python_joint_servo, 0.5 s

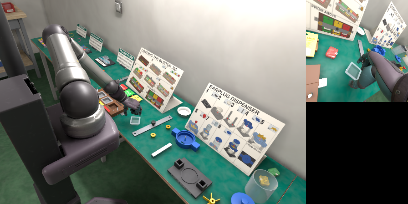R joints -79 77 -36 102 -7 12 109, 425 236 861, 0 1 -100, 82 -57 0, 44, tips 15 7 125, 15 87 125, 6 44 74, -10 41 66, -22 39 59. Torso joints 863. Base. Camera -107 -524 1683, 53 58 -62, 77 -64 5
arm.servo_j([-1.372, 1.346, -0.625, 1.783, -0.116, 0.208, 1.897])
arm.gripper.move(0.044)
arm.move_thumb(0.015, 0.007, 0.125)
arm.move_index(0.015, 0.087, 0.125)
arm.move_middle(0.006, 0.044, 0.074)
arm.move_ring(-0.010, 0.041, 0.066)
arm.move_little(-0.022, 0.039, 0.059)
torso.move(0.863)
base.move(0.000, 0.000, 0.000)

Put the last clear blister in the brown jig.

arm.servo_j([-1.327, 1.339, -0.614, 1.766, -0.067, 0.290, 1.919])
arm.gripper.move(0.043)
arm.move_little(-0.021, 0.039, 0.059)
